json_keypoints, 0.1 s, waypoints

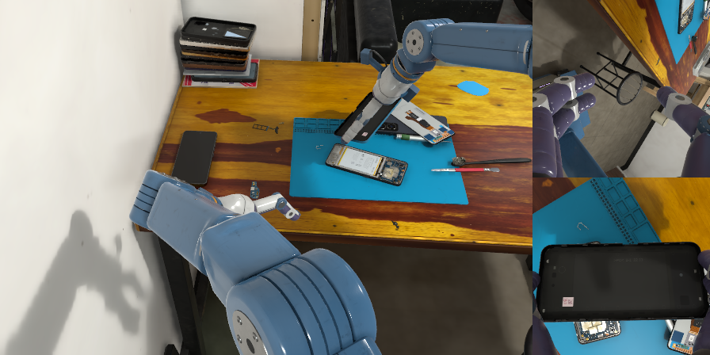R 751 -378 851, 44 5 -90, 27 -96 8, 126, tips 0 -89 136, 12 81 141, -12 89 137. L 628 -24 854, -17 -69 -70, -5 -71 71, 63, tips 0 46 146, 12 -34 147, -12 -34 147. Camera 220 331 1533, 54 -45 -71, -65 -76 -1
{"right": {"points": [698.8, -383.4, 958.4, 731.1, -307.7, 844.6, 770.8, -447.9, 856.5], "thumb": [0.0, -89.2, 135.9], "index": [11.5, 81.2, 141.1], "middle": [-11.5, 88.9, 136.9]}, "left": {"points": [648.0, 58.4, 938.4, 625.5, -53.7, 883.2, 629.7, 4.9, 824.7], "thumb": [0.0, 45.7, 145.8], "index": [11.5, -34.3, 146.7], "middle": [-11.5, -34.3, 146.7]}}

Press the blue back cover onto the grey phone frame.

{"right": {"points": [668.5, -366.2, 976.6, 661.7, -278.7, 867.0, 762.9, -383.8, 874.1], "thumb": [0.0, -81.9, 139.9], "index": [11.5, 81.1, 141.0], "middle": [-11.5, 77.0, 142.8]}, "left": {"points": [639.1, 8.7, 919.6, 619.3, -110.2, 891.0, 620.8, -81.6, 836.9], "thumb": [0.0, 32.0, 145.8], "index": [11.5, -25.8, 146.8], "middle": [-11.5, -25.8, 146.8]}}
